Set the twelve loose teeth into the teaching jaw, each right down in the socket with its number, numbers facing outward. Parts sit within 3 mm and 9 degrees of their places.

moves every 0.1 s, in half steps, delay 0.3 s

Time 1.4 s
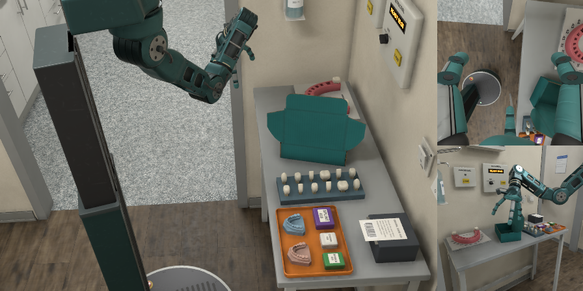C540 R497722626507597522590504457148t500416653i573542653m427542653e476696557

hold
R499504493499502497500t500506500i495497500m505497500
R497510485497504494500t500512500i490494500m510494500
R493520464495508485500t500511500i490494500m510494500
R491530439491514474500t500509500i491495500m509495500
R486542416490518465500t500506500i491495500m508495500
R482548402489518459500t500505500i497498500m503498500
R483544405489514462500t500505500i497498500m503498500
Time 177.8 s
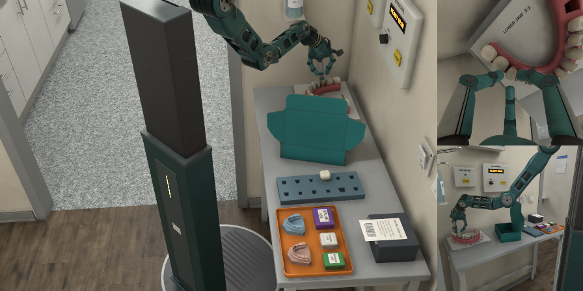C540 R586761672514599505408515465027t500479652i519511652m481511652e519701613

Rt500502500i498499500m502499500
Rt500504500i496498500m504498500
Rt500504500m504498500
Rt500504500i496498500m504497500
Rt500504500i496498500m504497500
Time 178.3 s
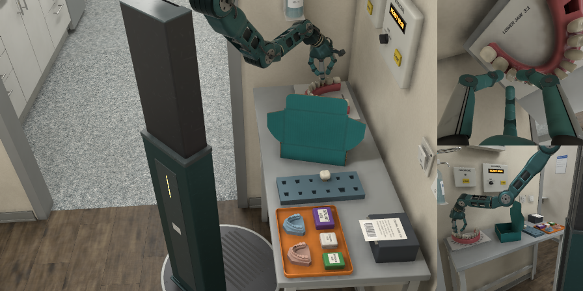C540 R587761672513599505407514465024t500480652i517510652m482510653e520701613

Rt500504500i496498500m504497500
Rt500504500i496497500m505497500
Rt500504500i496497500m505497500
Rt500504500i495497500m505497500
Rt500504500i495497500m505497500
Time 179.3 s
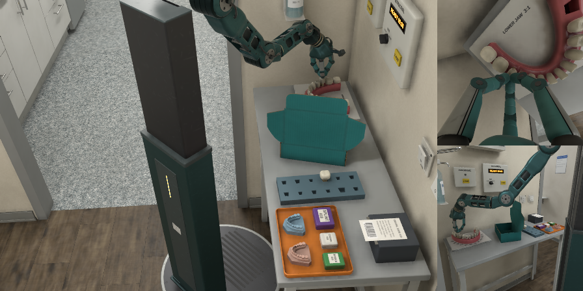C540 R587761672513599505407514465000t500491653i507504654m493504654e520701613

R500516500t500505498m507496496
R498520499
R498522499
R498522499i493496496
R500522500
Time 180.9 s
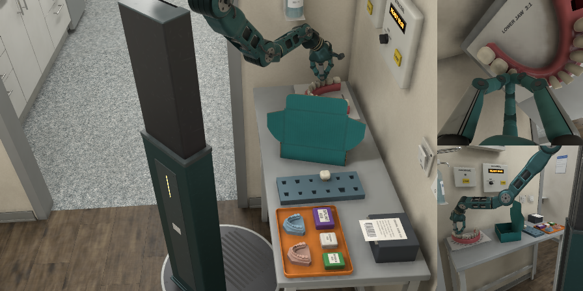C540 R587765672514599505408515465000t500492653i507504652m494503652e520700614

Rm504498498
R501528498t500503498i495497498
R501530498
R501532498
R501534498i496498498
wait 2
R501534498m503498499
hold
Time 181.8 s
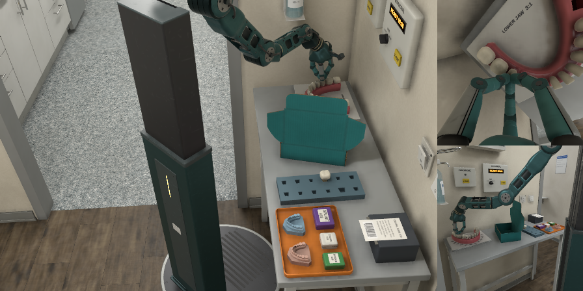C540 R587765672514599506408515465000t500492652i507504651m494503651e521699614

Rm503498499
R501532498t500502499
R501526498
R499516498
R501502498i497498499
R499486496m502499499
R502470488498504499500t500496500i503502500m497502500
R503456476497508497500t500486501i513508501m486508501
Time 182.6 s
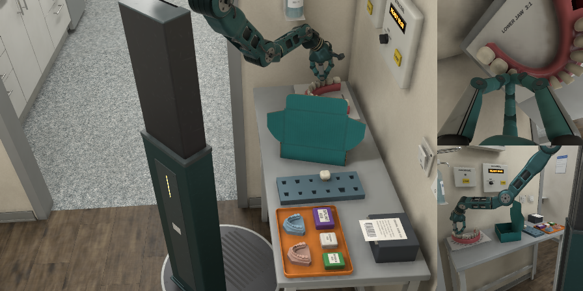C540 R587765672513599505407514465000t500492652i507504652m494504652e520700614

R504450453494514492500t500481500i520512501m480512501
R505448430493522489500t500483500
R507440408494532486500t500491500i510506500
R509434394498538485500t500497500i503502500m497502500
R506430385503544482500
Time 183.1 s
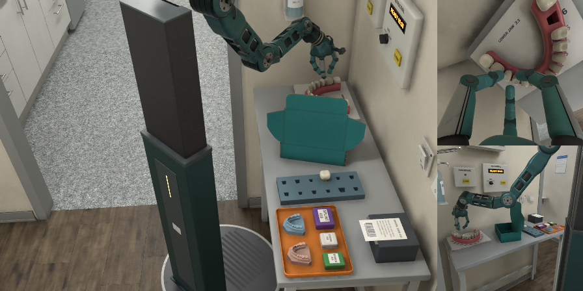C540 R588754662518598500405518474037t500474652i524514653m476514653e517704609

R504428384506546481500i499499500m501499500
R502428384510546480500
R502428384513546479500t500501500
R500428383517548478500
R498428382520548477500
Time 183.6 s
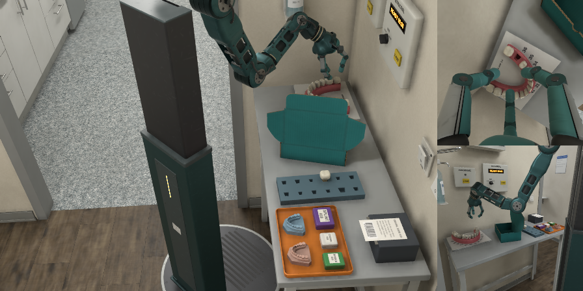C540 R590735633533594495406533512043t500471652i526515653m474515653e510711597

R496432382520546475500i499500500m501499500
R496432382521546473500i499499500
R494434381521546473500
R492436381519546472500
R491442378519544472500
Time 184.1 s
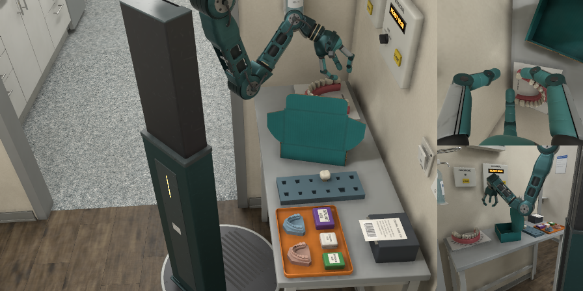C540 R589716602550586494429545555041t500472652i525515653m475515653e504715586

R490446376519544472500
R487456371518544476500
R483470369517542480500
R479496370517538493500
R475526375517532505500
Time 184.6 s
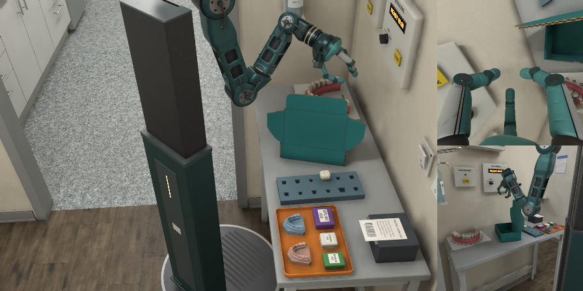C540 R587701570566574486468544584040t500472652i525514653m475514653e502716579

R472562393519522520500
R470592413521510536500
R473610437520494546500
R475620457518482551500
R478622477515470553500
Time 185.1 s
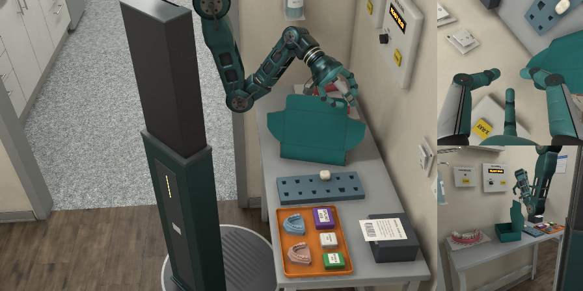C540 R580712540554583485486527595040t500472652i525514653m475514653e501717572

R478622489514462550500
R478616495514456544500
R481608500513454540500
R484592504510460530500
R488572505506468521500
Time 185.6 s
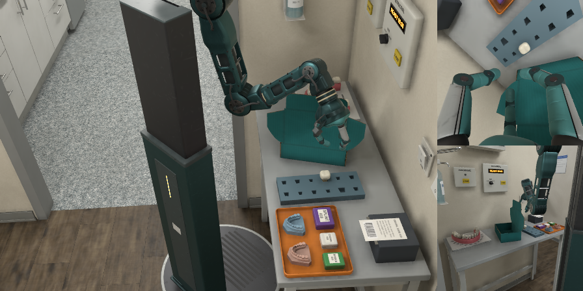C540 R572744534513599507454499589040t500472652i525514653m475514653e502716567

R491550503505478512500
R493528502504488507500
R496512501501494502500
R499504502
R500500500500500500500
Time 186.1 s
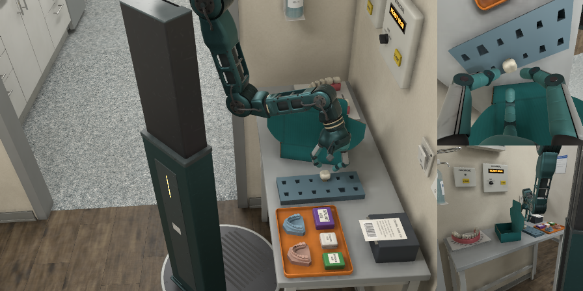C540 R569761535491599515434483573040t500472652i525514653m475514653e503716566

hold
hold
R498508501
R495518503
R497526503
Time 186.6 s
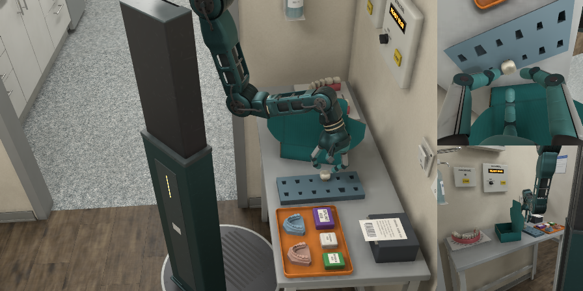C540 R569762535490598515433483572040t500472652i525514653m475514653e503716566

R499532502
R500532500
R500530500
R500522500
R500514500
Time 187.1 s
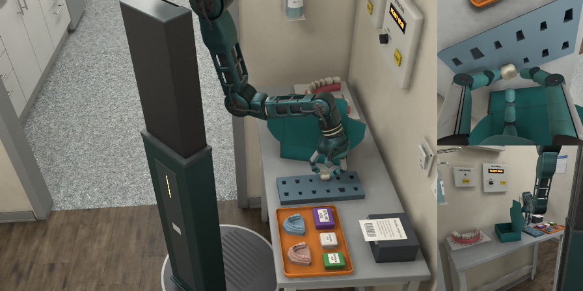C540 R568768536490598515433483572040t500472652i525514653m475514653e502716567

R500508500
hold
hold
Rt500502500i497498500m503498500
Rt500505500i495497500m505497500
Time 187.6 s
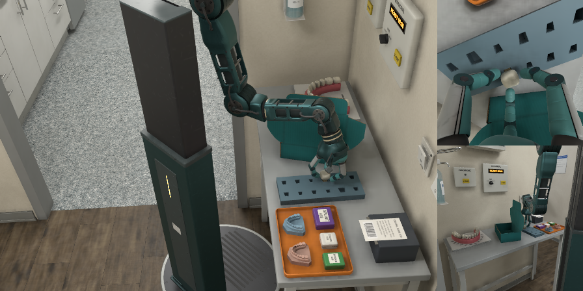C540 R568772536490598515433483572040t500472652i525514653m475514653e502716567

Rm505497500
Rt500505500i495497500m505497500
Rt500505500i495497500m503499500
Rt500503499i495497498m505497498
Rt500509496i488493493m513492493
Rt500513493i482490489m519489489
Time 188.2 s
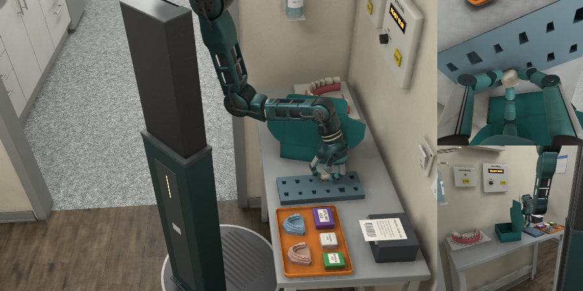C540 R568772536491598515433483572030t500477653i520512653m480512654e502716567

Rt500511495i486492492m515491492
R500494500i487493494
R500488500t500510496
R500482500
R500478500i486492493
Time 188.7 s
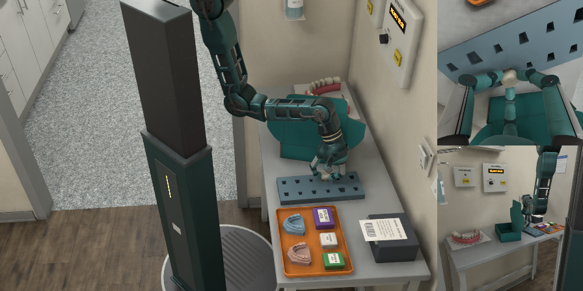C540 R568772536490598515433483572027t500478652i519511652m481511652e502716567

R500476500
R500478500t500511495i485492493m516491492
R500484500i485491492
Rt500512495m516490491
R500496500i484491492m517490491
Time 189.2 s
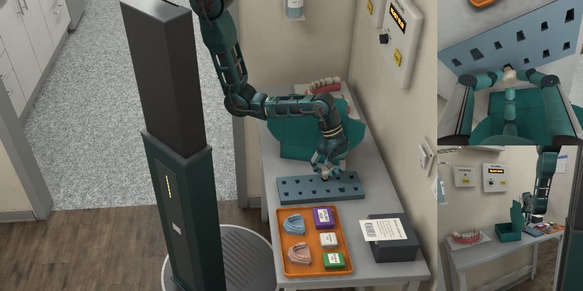C540 R568766536491598515433483572027t500478652i519511652m481511652e502716567

hold
Rt500513494i484491491
Ri483490491m518489490
hold
R500494500t500514494m519489490
R500484500i482490490m519488489
R500474500m520488489
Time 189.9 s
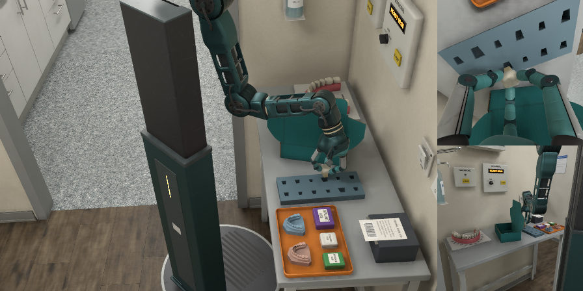C540 R568765536491598515433483572027t500478652i518511652m481511652e502716566

R500468500t500515493i481489490
R504460499497504497500
R507452496496510493500
R514436494493518483500
R521420492487528473500
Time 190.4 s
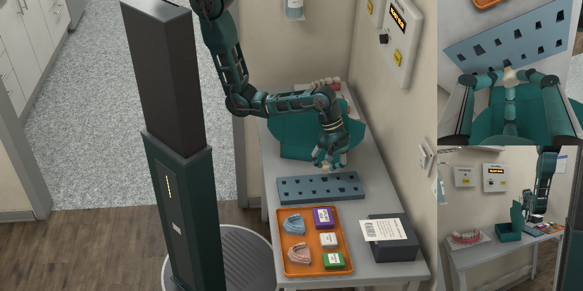C540 R568759536491599514433483573027t500478652i518511652m481511652e503716566

R525406495486534462500
R530392497485536454500
R532386504484534449500
R534386512482528449500
R536388526480518448500
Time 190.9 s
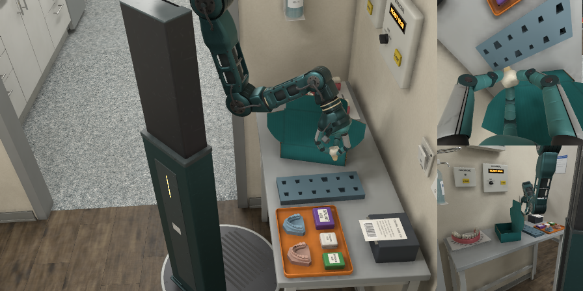C540 R574739534517598504450505586027t500478652i518511652m481511652e502716568

R540392541480510450500
R541402565480500456500
R541416586483494461500
R537448605488490471500
R533478619497490482500
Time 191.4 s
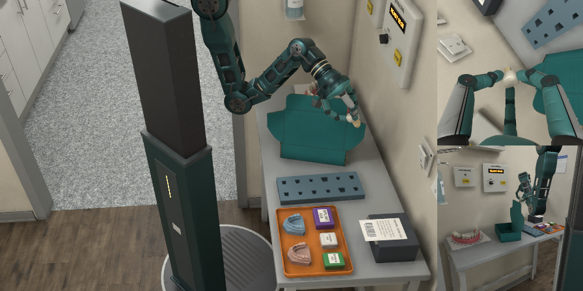C540 R585709540558579482477537590027t500478652i518511652m481511652e501717572

R525512623509492492500
R519536623522496496500
R512554617534504500500
R511562608542510500500
R509568599548518500500
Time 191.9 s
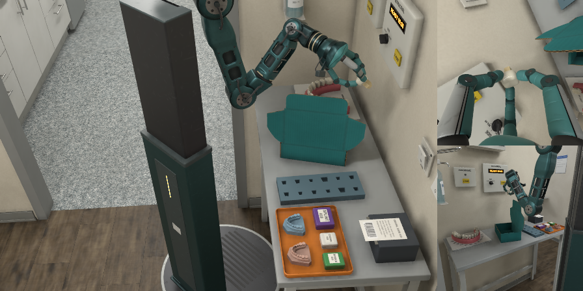C540 R593701569573566484479544587027t500478652i518511652m481511652e502716580

R507572592554524500500
R508570584559530497500m519487489
R508568576562536496500m519487489
R509562566561542498500m519487489
R509558559561546500500m519487489
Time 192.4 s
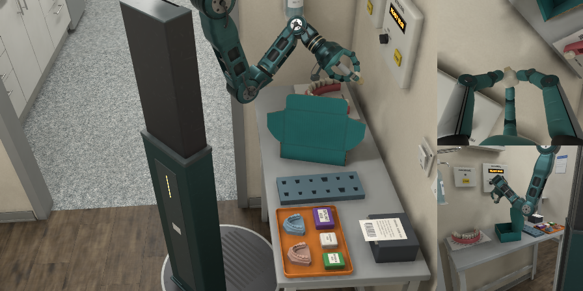C540 R596719597573568501494505600027t500478652i518511652m481511652e505715585

R508554555559550499500m519487489
R510552551559554499500m519487489
R509546547556558502500m519487489
R508542542553562506500m519487489
R505538539552566508500m519487489
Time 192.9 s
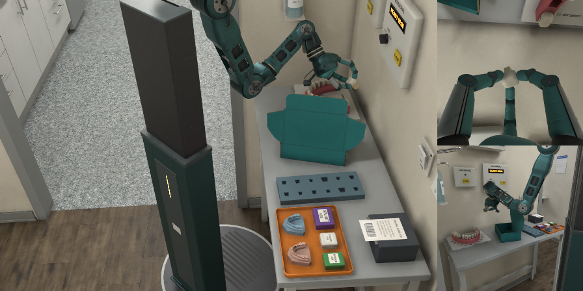C540 R598735613577563506532453582027t500478652i518511652m481511652e509713590

R503536537549570511500m519487489
R502530534545572516500m519487489
R500526534542572519500m519487489
R497522530539572522500i482490490m519487489
R494518527536574526500m519487489
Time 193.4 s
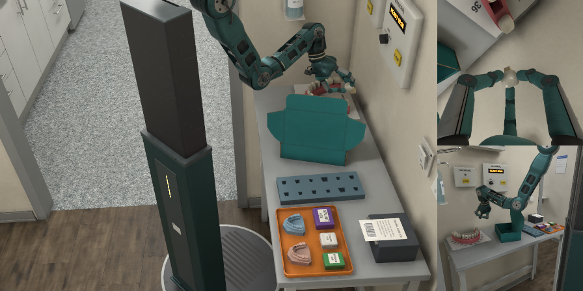C540 R600746624572568491569431522027t500478652i518511652m481511652e519708597

R495516524533576529500m519487489
R494514521531574530500m519487489
R492512519530572532500m519487489
R491510516526566531500m519487489
R492506512520554529500m519487489
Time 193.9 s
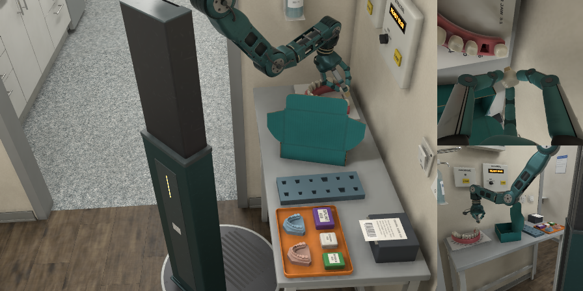C540 R598752631543587476573451452027t500478652i518511652m481511652e532699602

R493502510516542524500m519487489
R494500506510530516500m519487489
R496500505508518509500m519487489
Rm519487489
R500500500502502501500m519487489
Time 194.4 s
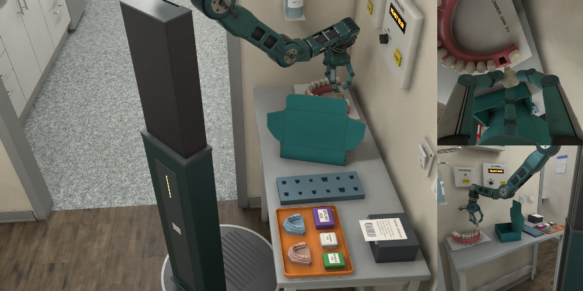C540 R595754635507598480546479414027t500478652i518511652m481511652e540693601

Rm519487489
Rm519487489
Rm519486489
R500506500m519486489
R500514500498498501500m519486489
R500522500m519486489
R500526500m519486489
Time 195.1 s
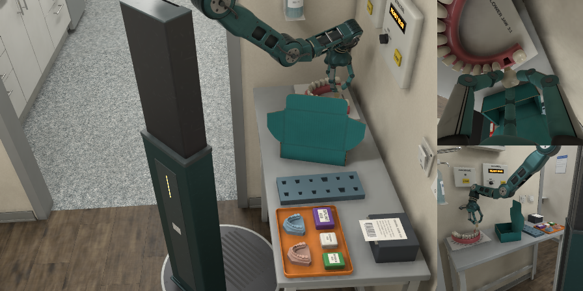C540 R594754635504598483542483411027t500478652i518511652m481511652e540693601

R501528498m519486489
R501526498m519486489
R500520500m519486489
R502514501m519486489
R500514500m519486489
